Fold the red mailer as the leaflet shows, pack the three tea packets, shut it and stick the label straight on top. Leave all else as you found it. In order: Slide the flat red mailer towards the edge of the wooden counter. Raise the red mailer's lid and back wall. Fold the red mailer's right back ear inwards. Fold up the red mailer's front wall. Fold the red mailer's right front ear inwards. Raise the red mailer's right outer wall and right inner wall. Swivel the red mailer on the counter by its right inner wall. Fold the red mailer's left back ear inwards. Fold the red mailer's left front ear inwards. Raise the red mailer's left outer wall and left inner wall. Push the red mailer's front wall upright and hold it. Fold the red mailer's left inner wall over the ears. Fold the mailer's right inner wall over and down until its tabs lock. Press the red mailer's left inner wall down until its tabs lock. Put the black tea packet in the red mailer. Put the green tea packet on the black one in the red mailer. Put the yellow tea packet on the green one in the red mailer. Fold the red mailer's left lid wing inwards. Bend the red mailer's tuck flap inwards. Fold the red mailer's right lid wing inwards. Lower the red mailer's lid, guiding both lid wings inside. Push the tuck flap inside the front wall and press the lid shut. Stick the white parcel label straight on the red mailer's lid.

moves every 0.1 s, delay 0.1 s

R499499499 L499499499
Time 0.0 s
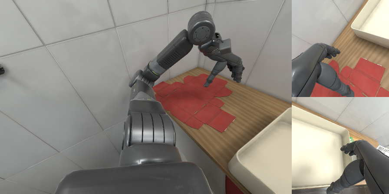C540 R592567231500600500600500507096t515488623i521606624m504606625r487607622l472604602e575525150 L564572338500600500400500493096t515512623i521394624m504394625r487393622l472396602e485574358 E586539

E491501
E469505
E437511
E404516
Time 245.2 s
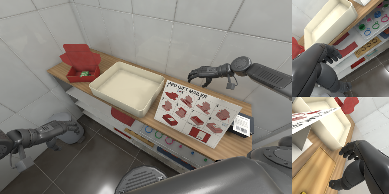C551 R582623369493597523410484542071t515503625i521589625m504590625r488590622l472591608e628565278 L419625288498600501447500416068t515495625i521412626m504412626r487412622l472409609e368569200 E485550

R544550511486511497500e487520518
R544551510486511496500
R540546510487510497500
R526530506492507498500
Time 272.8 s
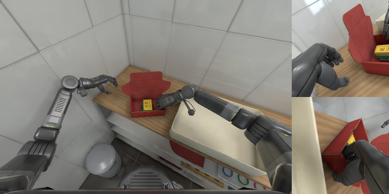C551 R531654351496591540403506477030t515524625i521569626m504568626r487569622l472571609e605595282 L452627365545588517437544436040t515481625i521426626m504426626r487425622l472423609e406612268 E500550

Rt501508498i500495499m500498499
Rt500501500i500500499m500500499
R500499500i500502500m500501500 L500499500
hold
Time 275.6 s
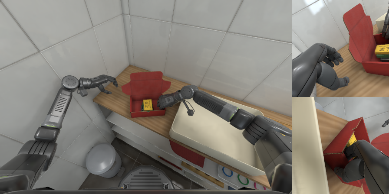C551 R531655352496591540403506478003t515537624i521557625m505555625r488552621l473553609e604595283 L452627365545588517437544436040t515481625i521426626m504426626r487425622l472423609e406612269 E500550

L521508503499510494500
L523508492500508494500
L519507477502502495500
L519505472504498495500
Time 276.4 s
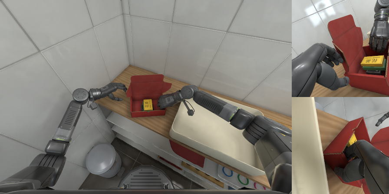C551 R531655352496591540403506477003t515537624i520556625m505554625r488552621l473553609e604595283 L470632356558578522443559443039t515481625i520428625m504426626r487425622l472423609e413622260 E500550

L530497516508497492500i501496501
L525498523508498492500
L520500525508499493500i501496501
L512500517506500495500i501496500m500499500
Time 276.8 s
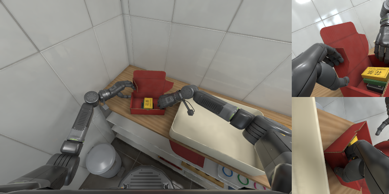C551 R531655352496591541403506478003t517537624i520557625m505553624r488550620l473553609e603595283 L482631364567566533453572449040t515481625i521426626m504427626r487425622l472423609e427625263 E500550

Rt501528487i500483493m500493497r500500501 L503499504502500499500
Rr500499500 L491498487496500504500
L480497474491501509500i500498500
Rt500527488r500497499 L470498472490503510500
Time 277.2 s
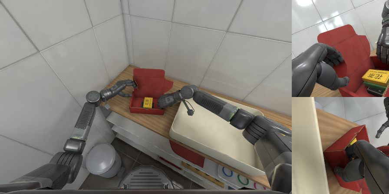C551 R531655352496591541403506478003t516538623i519558625m504554625r488550621l473553609e603595283 L479631360564571530450568447041t515481625i522424625m504426626r487425622l472423609e422625260 E500550

L465498480490503509500i499500500
L470492492492498508500i499502500
L477484501493491507500
L490477506494483506500
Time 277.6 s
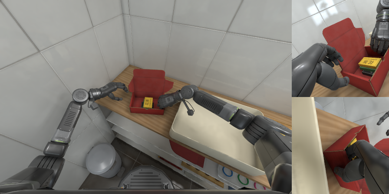C551 R531655352496591541403506478003t516537624i519558625m504554625r488549621l473553609e604595283 L466628356554581523445554437041t515481625i521425625m504426626r487425622l472423609e410621258 E500550

L499472509496476506500e502501501
L504468510497472506500e517506505
L504467511497471506500e528508513
L503467512496471506500e536506521
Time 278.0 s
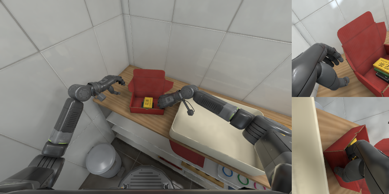C551 R531655352496591541403506478003t516537624i519558625m504554625r488549621l473553609e603595283 L466616360536587535467546418041t515481625i521425625m504426626r487425622l472423609e415622260 E500550

Rt499526488 L503468513496471506500
L505468513496472506500e537494532
L510470512497475505500e525485537
L519470511498481504500e515477540
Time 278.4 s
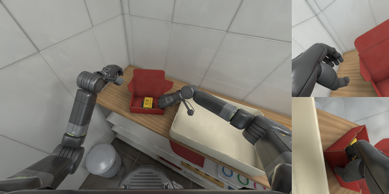C551 R531655352496591541403506478003t516537623i519558625m504554625r488549621l473553609e603596283 L467605365516591539495540409041t515481625i521425625m504426626r487425622l472423609e427622269 E500550

L529473511498488503500e511472540
Rt499526488r501497498 L540474510e510468540
L547479509e509466537
L552487507500500500500e511466533
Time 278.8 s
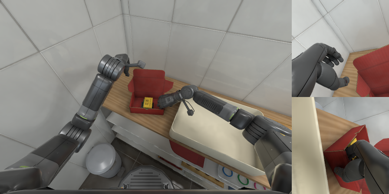C551 R531655352496591541403506478003t516537623i519558625m504554625r488549621l473553609e603595282 L481594370507592539508539408041t515481625i521425625m504426626r487425622l472423609e433611286 E500550

L550494505e517473524
L532498502e515486513
L511499500
hold
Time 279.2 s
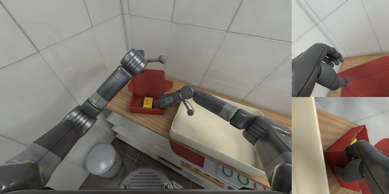C551 R530655352496591541403506478003t516537623i519558625m504554625r488549620l473553609e603595282 L497591372507592539508539408041t515481625i521425625m504426626r487425622l472423609e438600296 E500550

Rt498526488 L498499499
hold
hold
L505508508501508500500t500494500i500505500m500506500r500506500l500505500
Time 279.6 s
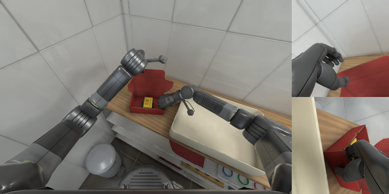C551 R531655352496591541403506478003t515537623i519558625m504554625r488549620l473553609e603595282 L497591372507592539508539408041t515481625i521425625m504426626r487425622l472423609e439600296 E500550

L509517515501515500500
L507523513501513500500t500494500i500505500m500506500r500506500l500505500
L503522506501507500500t500495500i500505500m500506500r500506500l500505500
Rt497526488 L500515501t500495500i500505500m500506500r500506500l500505500
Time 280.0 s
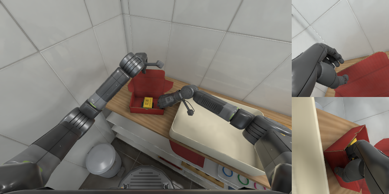C551 R531655352496591541403506478003t515537623i519558625m504554625r488549620l473553609e603595282 L501599377513591539493540408029t515475625i521431625m504432626r487431622l472428609e436601295 E500550

L499505500t500495500i500506500m500506500r500506500l500505500
L499499500500500499500t500495500i500506500m500506500r500506500l500505500
Lt500495500i500506500m500506500r500506500l500505500
L499499499t500495500i500506500m500506500r500506500l500505500
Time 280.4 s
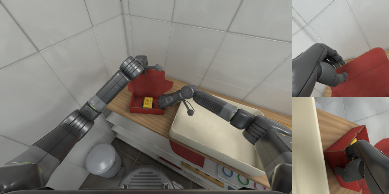C551 R531655352496591541403506478003t515537623i519558625m504554625r488549620l473553609e603595282 L501601377514591539493540409014t515469625i521438626m504440626r487439622l472435609e435603294 E500550

Lt500494500i500506500m500506500r500506500l500505500
Lt500494500i500506500m500506500r500506500l500505500
L499499498501500500500t500494500i500506500m500506500r500506499l500505500
Rm500493496r501496498 L498502489507500500500t500494499i500506499m500504499l501505500
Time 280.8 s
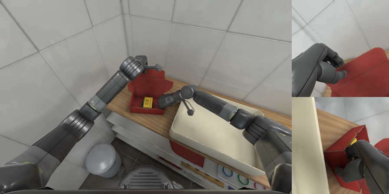C551 R531655352496591541403506478003t515537623i519558625m504554625r488549620l473553609e603595282 L501602377514591539493540409003t515463625i521445626m504446626r487445622l472441609e435603293 E500550

Rt496525488 L497505479513500499500t500490496i500505498m500503498l501508500
L497509475517500498500t502481492i499508496m501504497r501503499l501503500
L497513478520500498500t503473488i499512494m501506496r501504498l501503499e483527467
L497519482522499498500t503475489i499511495l501504499e486527463
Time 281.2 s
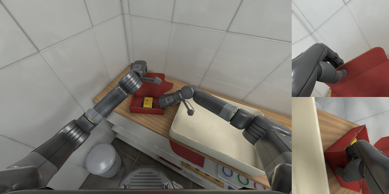C551 R531655352496591541403506478003t515537623i519558625m503554625r488549620l473553609e603595283 L500603369516579559493561421000t516460624i521447625m504447625r487447622l472443610e429613283 E500550

L497525486523499498500t502477490i499512495m500507496l501504499
L498531491522499498500t502478490
L498537497521499497500r501505498l501505498
L498538503520499497500r501505498e512520467
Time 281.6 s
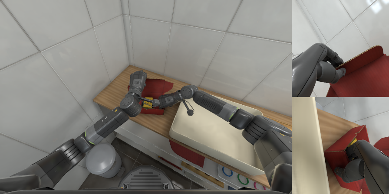C551 R531655353496591541403506478003t515537623i519558625m503554625r488549620l473553609e603596284 L500609366517558580495582442000t516458623i521445626m503445626r487445622l472445610e427621272 E500550

L499535508519499498500e512511482
L499532512517499498500
L500532513514500498500
L500526510507501499500
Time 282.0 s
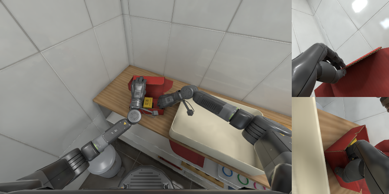C551 R530655353496591541403506478003t515537623i519558625m503554625r488549620l473553609e603596284 L500618370517527595498596473003t515460624i520444626m503440627r487442623l473448609e432626266 E500550

Rt496525489i501482492m501494497 L499517505498501499500
L498505497487500500500
R500502499 L497495491480500501500
Ri499484493 L496488489477501501500
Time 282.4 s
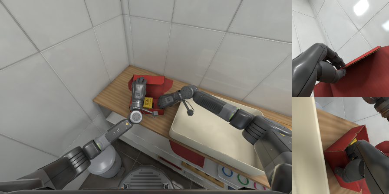C551 R530655352496591541403506478004t515537623i521558626m503554625r489549620l473553609e603596283 L500617369517535592497594465003t515459624i520443626m503440627r487442623l473448609e433627263 E500550

L497483492477501500500
L497481497478500500500
L499483499480500501500
L499491499487500501500t502477489m501509496r500505498
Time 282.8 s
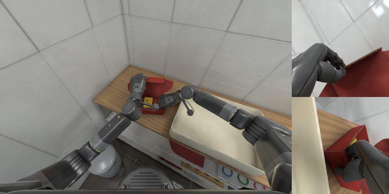C551 R530655352496591541403506478004t515537623i520558625m503554625r488549620l473553609e603596283 L500610366517560578496580440000t515459623i520445626m503444626r487445623l473447609e432626265 E500550

L499497499
hold
L499500500500500500500
hold
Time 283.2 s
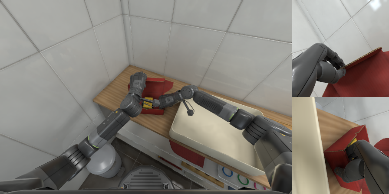C551 R531655352496591541403506478004t515537623i520558625m503554625r488549620l473553609e603596283 L500610366517563576495577437000t515458623i520445626m504444626r487445623l473447609e432625267 E500550

hold
R499499500500500500500
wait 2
L499500500
Rt497519493i500487495m501495498 Lt502483493i500510496m501506498r501504499
Rt499506498i500495498m500498499r500499499 Lt500494498i500504499m500502499r500501500
Rt500499500i500501500m500501500r500501500l500501500 Lt500501500i500499500m500499500r500499500l500499500
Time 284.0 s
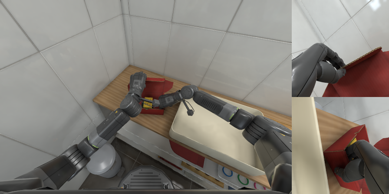C551 R531655352496591541403506478004t515537624i521558625m504554625r488549620l473553609e603596283 L500610366517563576495577437000t516459623i521445626m504444627r487444623l473447609e432625267 E500550

Rr500502500l500502500 Lt500501500i499499500l500498500
Rt499499500i500502500m500502500r500502500l500503500 Lt500502500i500498500m500498500r500498499l500497500
Rt499498500i500502500m500503500r500503500l500503500 Lt500502500i500498500m500498500r500497500l500497500
Rt499495500i500506500m500508500r500508500l500506500 Lt500506500i500494500m500494500r500497499l500494500
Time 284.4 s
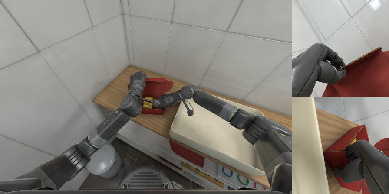C551 R531655352496591541403506478008t515535624i520560626m503556625r488551620l473555609e603596282 L500610366517563576495577437004t515461624i520443626m504442627r487443622l473445609e432625267 E500550

Rt499488500i500512500m500512500r500513501l501512500 Lt500512501i500488499m500489499r500489499l499491500
Rt500485500i500514500m500515500r500517501l500518500 Lt500512501r501489499l499487501
Rt500489500i500509500m501512500 Lt500509501l499488501
Rr499510500l500510500 Lt500505500l500492500
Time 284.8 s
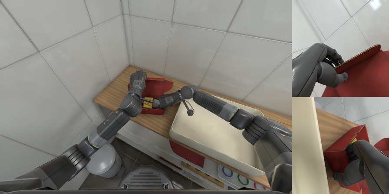C551 R531655352496591541403506478037t515521624i520574626m503571625r488569621l473572609e603596282 L500610366517563576495577436027t515473624i521431625m503431626r487431621l472432609e432625266 E500550

Rr499506500l500505500
hold
hold
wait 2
R500497498 L499497497
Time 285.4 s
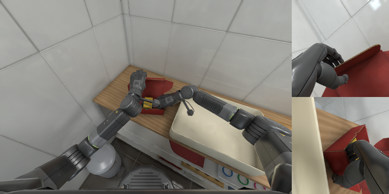C551 R531655352496591541403506478040t515519624i520575626m504574625r487574621l473577609e603596282 L500610366517563576495577437030t515475624i521430625m503430626r488430621l472428609e432625266 E500550

R500487497500499499500 L498491488498500500500
R499475496 L497485478496501501500
R499467495 L495487476496504504500
R500465494500501500500 L493496481496509508500
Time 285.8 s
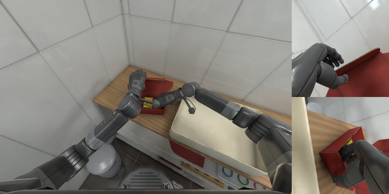C551 R530647351496591541403506477040t515519624i520575626m504574625r487574621l473577609e606592283 L499606359517567573491574434030t515475624i521430625m503430626r488430621l472428609e428624266 E500550

R503464493500503501500 L489506490497515512500
R509467490500507502500 L487514496498520516500
R522477488500514503500 L486519498498524518500
R533487488499520506500 L486521498497525520500e445451519
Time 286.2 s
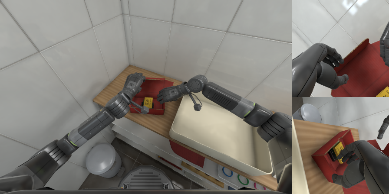C551 R536634347499591541401504488040t515519624i520575626m504574625r487574621l473577609e614587278 L495611356520573565458566438030t515475624i521430625m504430626r488430621l472428609e410614270 E500550

R536491494496522509500 L486521497497526521500e451443522
R533491504493520512500 L486520498497527521500e460438524
R526491515491516515500 L487520498497526520500e471436525
R522491522489514517500 L486519499497525519500
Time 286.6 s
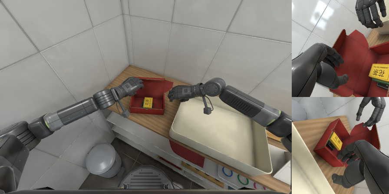C551 R548631347496594535402490514040t515519624i520575626m504574625r487574621l473577609e621585270 L490620355519581556424548456030t515475624i521430625m504430626r488430621l472428609e395596278 E500550

R517492523489511517500 L487517500498523517500
R514493520490509515500 L489514500498520515500e501443524
R513493518491508513500 L491513499498518514500e509448523
R513494516492508512500 L492512498498515513500e513457520
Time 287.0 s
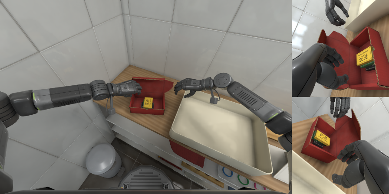C551 R555628357476595521411470534040t515519624i520575626m504574625r487574621l473577609e620587270 L484628354515587547404524485030t515475624i521430625m504430626r488430621l472428609e392565290 E500550

R511495515493508511500 L491510499499513512500e511476513
R510496514493507511500 L492511498498513511500e506501505
R511494516493507512500 L493512497498515511500e505515502
R514494521490509515500 L491516496498519514500
